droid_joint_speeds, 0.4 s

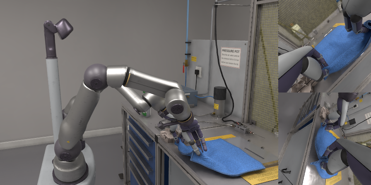R joints 12 15 91 6 41 -93, 516 -423 992, 31 -35 -88, 48 86 -17, 3, tips 17 44 135, 24 63 137, 6 64 137, -13 61 134. L joints -53 56 79 -58 46 82, 524 -230 957, 3 0 -100, -99 12 -3, 2, tips 17 -44 135, 23 -63 137, 5 -63 137, -13 -60 134. Camera 70 -1231 1443, 25 94 -23, 97 -25 -1

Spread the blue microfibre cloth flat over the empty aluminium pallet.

[-0.01, 0.01, 0.03, -0.15, 0.08, 0.08, 1.00, 0.000, 0.000, 0.000, 0.000, 0.000, 0.000, 0.000, 0.000, 0.000, 0.000, 0.000, 0.000, -0.03, 0.03, -0.02, 0.09, 0.05, 0.02, 1.00, 0.000, 0.000, 0.000, 0.000, 0.000, 0.000, 0.000, 0.000, 0.000, 0.000, 0.000, 0.000]
